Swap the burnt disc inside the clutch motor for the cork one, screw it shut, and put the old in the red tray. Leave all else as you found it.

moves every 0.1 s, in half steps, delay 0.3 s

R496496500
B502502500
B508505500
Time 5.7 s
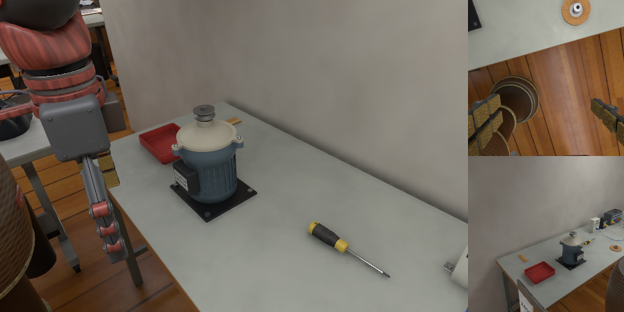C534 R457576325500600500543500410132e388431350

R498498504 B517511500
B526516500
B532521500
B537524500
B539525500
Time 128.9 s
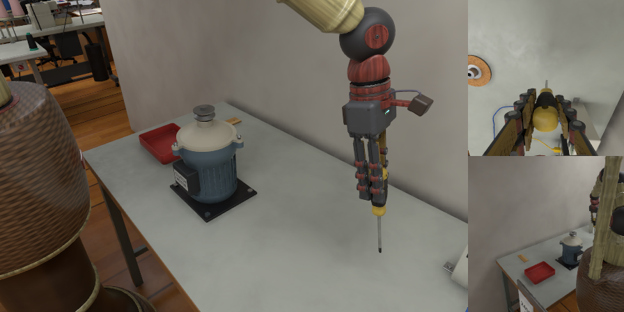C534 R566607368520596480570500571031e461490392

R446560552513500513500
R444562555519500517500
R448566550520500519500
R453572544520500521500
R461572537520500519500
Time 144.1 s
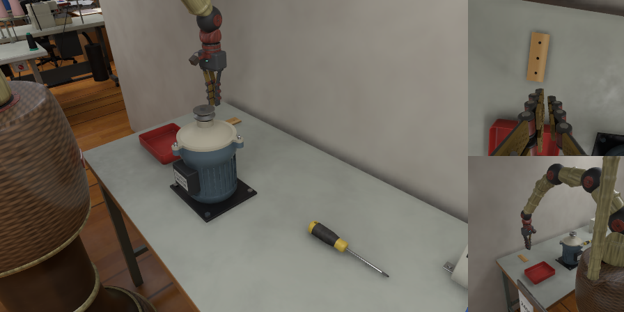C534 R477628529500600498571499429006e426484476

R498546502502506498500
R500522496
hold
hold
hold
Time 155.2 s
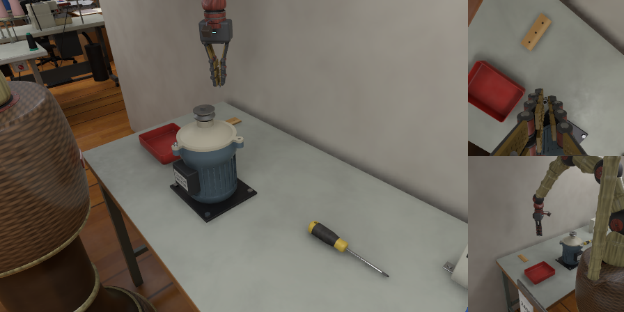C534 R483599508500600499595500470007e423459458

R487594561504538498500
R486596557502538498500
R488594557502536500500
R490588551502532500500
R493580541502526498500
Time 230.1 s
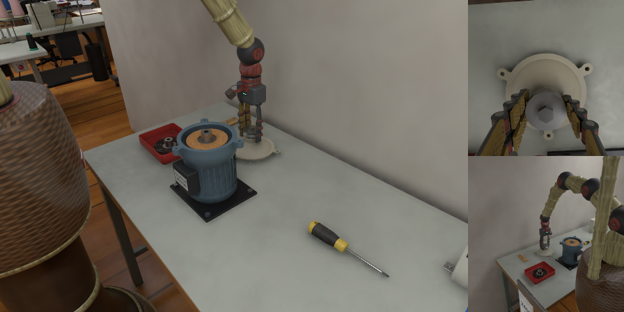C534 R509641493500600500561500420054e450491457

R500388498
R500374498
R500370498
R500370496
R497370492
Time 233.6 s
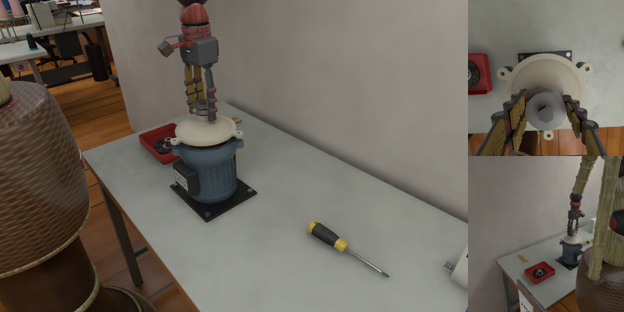C534 R477592438500600500561500420054e421435422

R496508498
R498502498
hold
hold
R498502498500500500522
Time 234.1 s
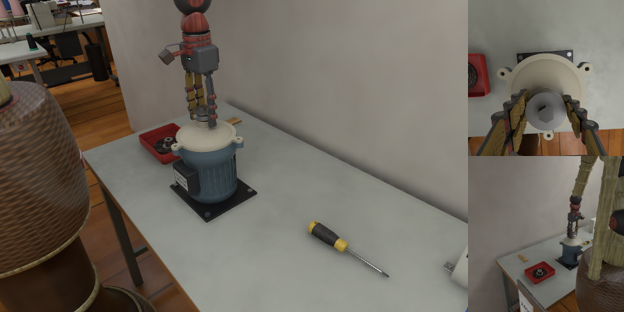C534 R477595438500600500560500420054e423437422

hold
hold
hold
hold
hold
hold
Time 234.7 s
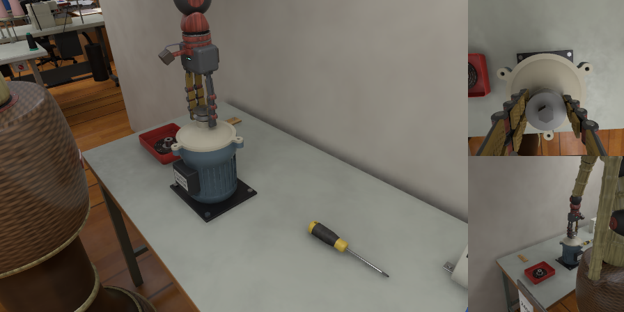C534 R477595438500600500560500420055e423437422

hold
hold
hold
hold
hold
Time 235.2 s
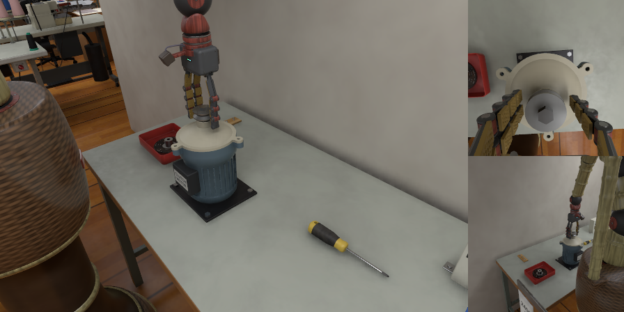C534 R477595438500600500560500420076e424437422

R498472500
R498446500500500500460
R500414498500500500460
R496396498500500500460
R499386510
R500400524
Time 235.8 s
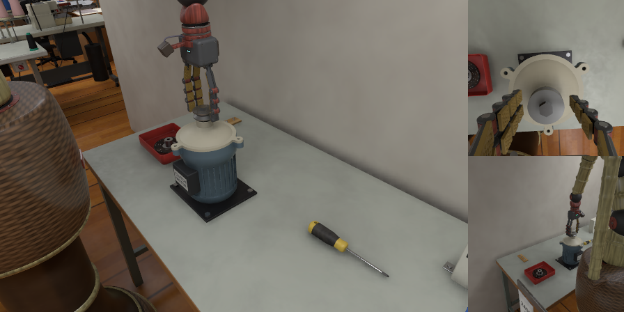C534 R477586438500600500560500420076e418432421

R502458554500500502460
R503520582500500502460
R501562594
R501568594
R497570591
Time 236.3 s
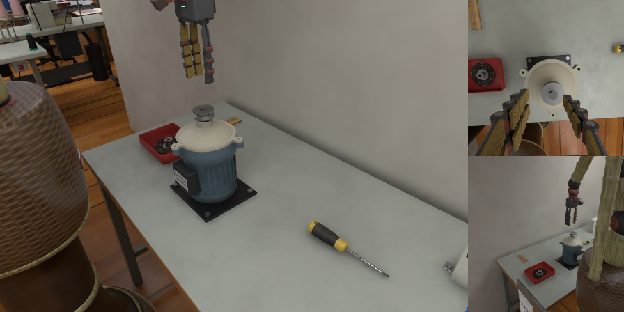C534 R477571447500600500560500420046e409426423

R495570589
R497570587502498498500
R499570588
R501570590
R501572590
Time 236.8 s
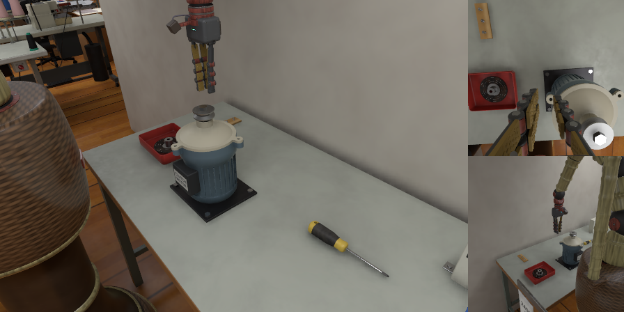C534 R478589471500600499561500420024e420439439

R499572588
R499570586
R499570588
R499570588
R499572588
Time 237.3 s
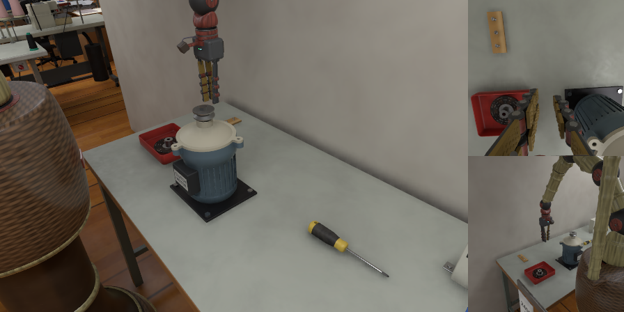C534 R478606493500600499561499421024e426452453

R501570588
R501570588
R501570588
R499570586
R500566578
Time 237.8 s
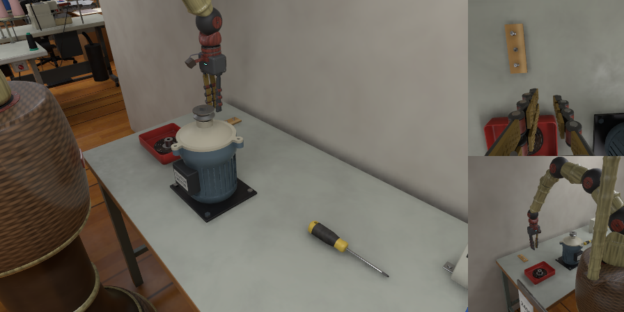C534 R479626518500600499561499421024e430476472

R500558554
R498548526502498500500
R499526508
hold
hold
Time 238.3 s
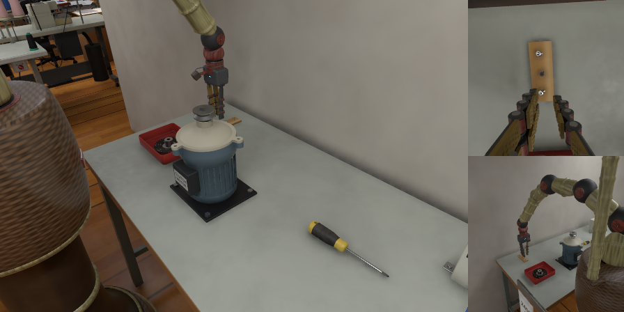C534 R479643535500600499561499421024e430495482

hold
R500508498502482500500
R500518498502466500500
R500528496500468500500
R500526496500480500483
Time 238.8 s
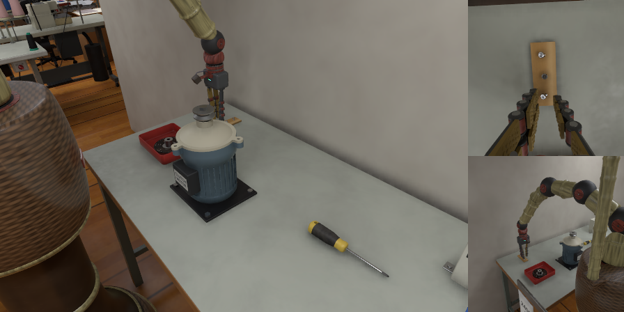C534 R479644536500600500565500424024e430497483

R498518496
hold
hold
hold
hold
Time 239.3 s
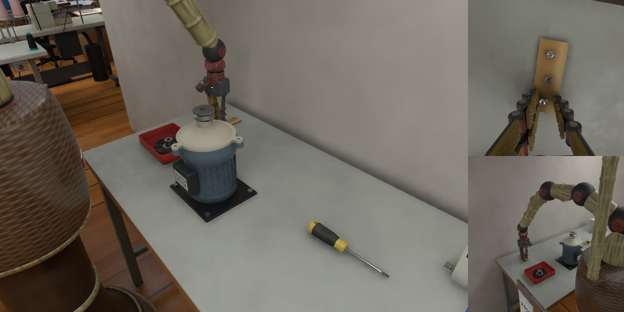C534 R479650536500600500576500435024e431502483

hold
hold
hold
R500496498500500500497
hold
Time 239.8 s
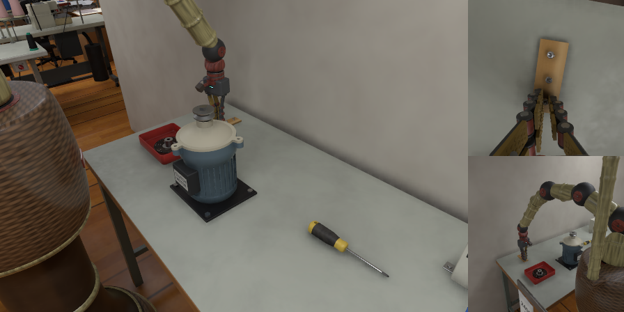C534 R479650536500600500576500435008e431502483

hold
R498496496
hold
hold
hold
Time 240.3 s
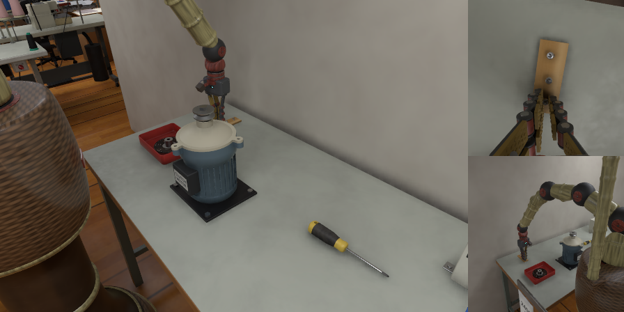C534 R479650536500600500576500435008e431502483

hold
hold
R500494496
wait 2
R498496498
hold
R498492498
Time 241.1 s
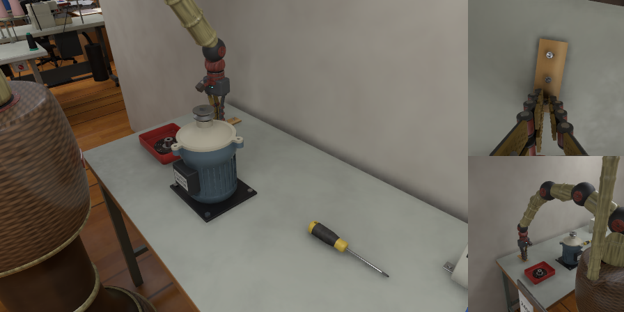C534 R479650535500600500576500435008e431502483

R500476496500498498500
R501456490500494498500
R509440467502482500500
R519438440500468502500
R528434420500458502500
R531432411500452500500
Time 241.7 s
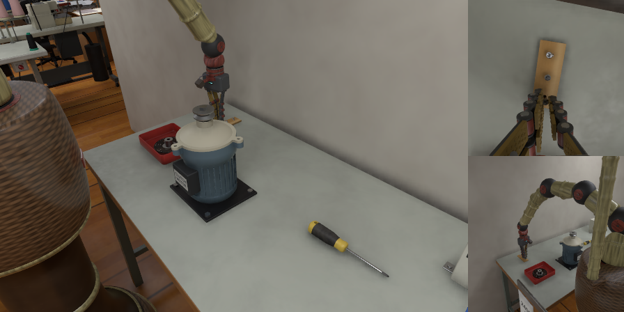C534 R480643533501600500580500440008e431495481

R531430409500450500500
R529430409498448500500
R531430409498448500500
R533430409498448500500
R531430407498450500500
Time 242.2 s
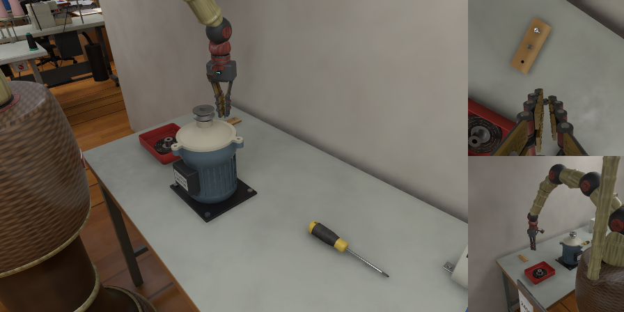C534 R487627512500600501597500477008e434477467

R531430407498450500500
R531430407500448500500
R531430409500448500500
R531430407498448500500
R531432407498448500500
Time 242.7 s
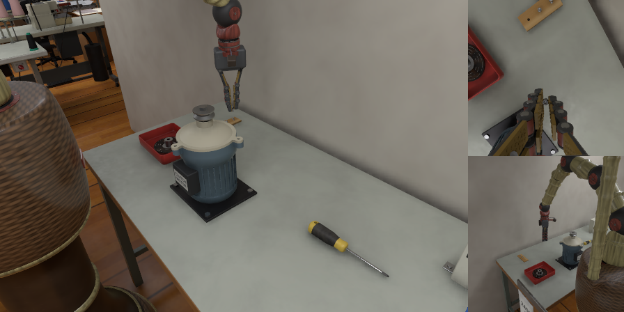C534 R496609489501600501598499522008e435461451

R524438402498446500500
R518446396498444500500
R505458389498442500500
R497470388500440500500
R489484385500440500500
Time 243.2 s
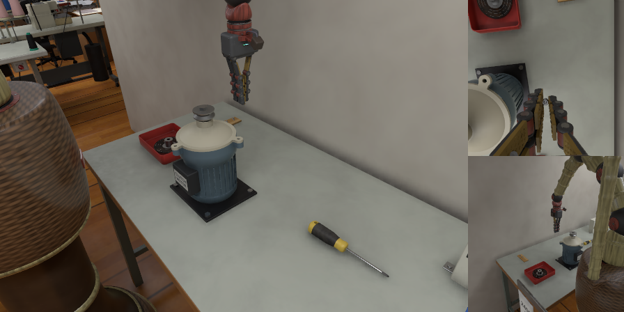C534 R503594464501600501577499564008e433449435

R483494385498442500500
R480502395498446500500
R483506413498454500500
R488522445498470500500
R494534474498486500500
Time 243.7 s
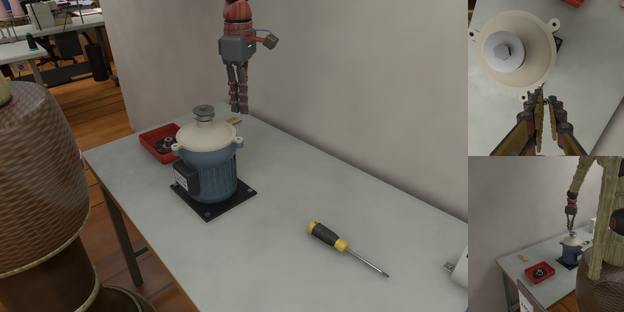C534 R500590436500600501535499594008e431443420

R496528494
hold
hold
hold
hold
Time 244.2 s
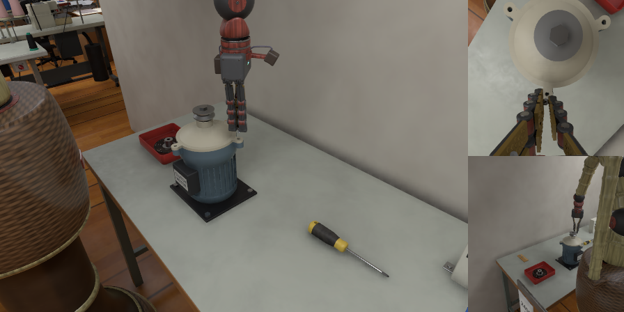C534 R499596428500600500522500598008e433445416

hold
R498498502
R498498502
R498498502
hold
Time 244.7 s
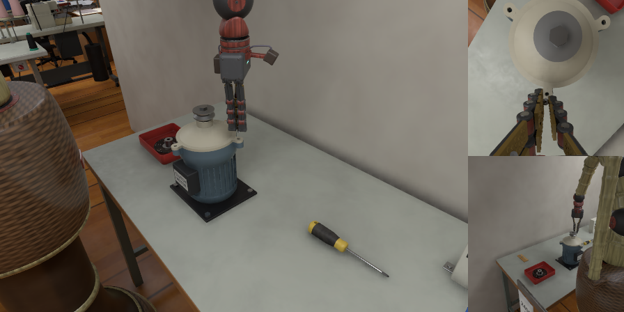C534 R499596428500600500522500598008e433445417

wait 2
R496512500
R494524500
R494528500
R498518500
R498512500
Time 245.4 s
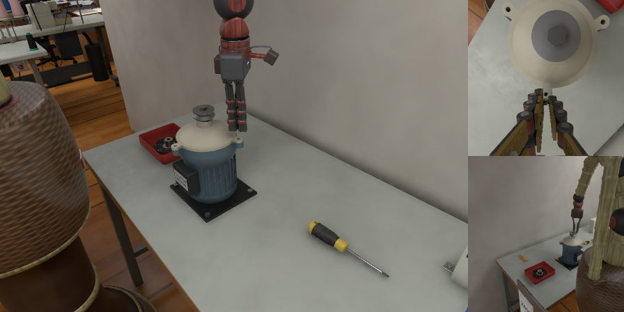C534 R499597428500600500522500598008e434446417

R498506498
hold
R498498500
R498498500
hold
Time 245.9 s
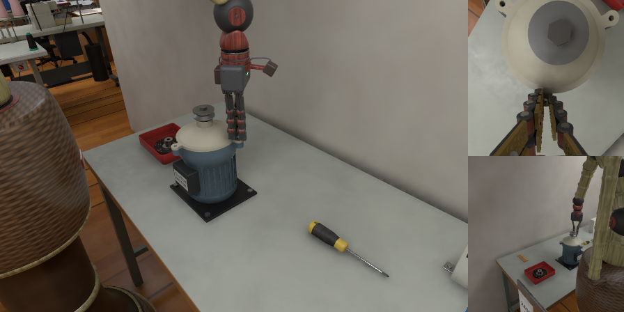C534 R498603428500600500522500598008e436449417

R498498500500506500500
R500498500500546500500
R500498500500588500500
R498498498500612500504
R496498496500618500500
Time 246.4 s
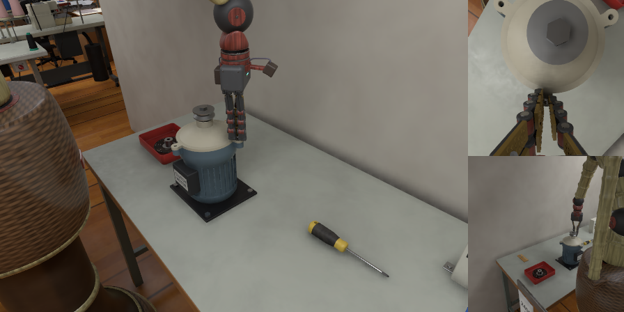C534 R499603429500600500533500594009e437449418

R496498496498618500500
R496498496498618502500
R496498496498618502500
R496498496500618500500
R496498496500618500500
